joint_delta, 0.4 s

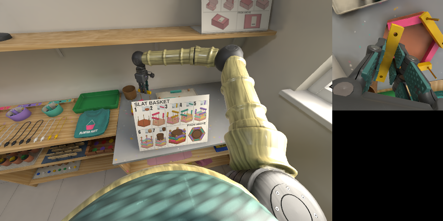R joints 103 33 74 90 -79 -81 4, 823 -109 143, 0 0 -100, -77 63 0, 17. Torso joints 582. Base. Head -20 47. Camera 125 -28 650, 64 -23 -73, -34 -94 0

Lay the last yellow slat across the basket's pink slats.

R489497486500492520503483
